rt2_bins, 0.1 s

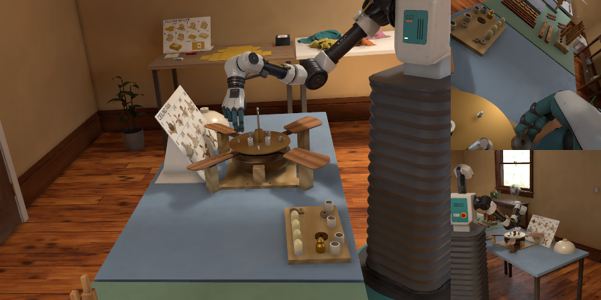R 548 -375 950, 0 0 -100, 75 66 0, 18, tips 14 30 124, 24 64 125, 6 62 125, -10 43 56, -22 42 50. Base. Camera 1526 899 1524, -53 -76 -38, -79 61 -9

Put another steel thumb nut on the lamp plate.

0 125 119 125 128 128 128 247 128 128 128 128 128 128 128 128 128 128 128 128 128 128 128 128 128 128
